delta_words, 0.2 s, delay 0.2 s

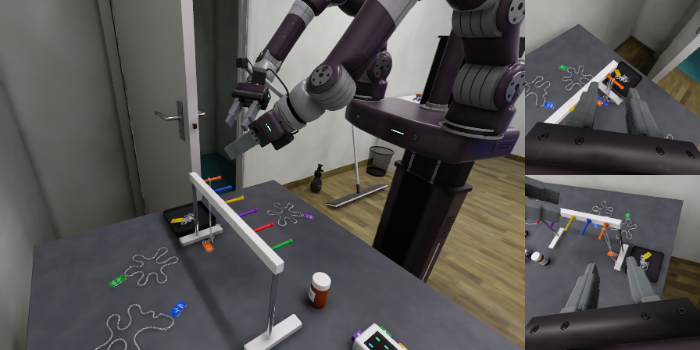R -56 201 712, -35 65 -67, -89 0 46, 40. L -40 202 531, -72 64 28, 37 0 93, 40. Base. Camera 1292, 3 44 90, 100 -6 0

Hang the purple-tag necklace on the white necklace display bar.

R right 19 down 20 away 10 tipaway 1 open 8 L right 22 down 21 away 14 cw 2 tipright 1 open 9 B500500500
